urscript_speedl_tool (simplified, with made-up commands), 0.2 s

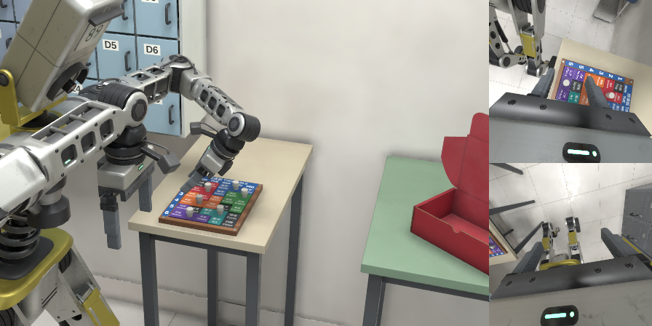R -178 599 952, 0 100 0, -29 0 -96, 110. L -119 793 1452, -62 77 13, 21 0 98, 59. Base. Camera 1709, 1 45 89, 100 -2 0

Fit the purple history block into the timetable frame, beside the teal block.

right: speedl(in_tool([0.000, 0.000, 0.000, 0.00, 0.00, 0.00]), a=5)
right: rq_move(0)
left: speedl(in_tool([0.023, 0.001, -0.029, 0.00, 0.00, 0.00]), a=5)
left: rq_move(101)
set_base([0.000, 0.000, 0.00])
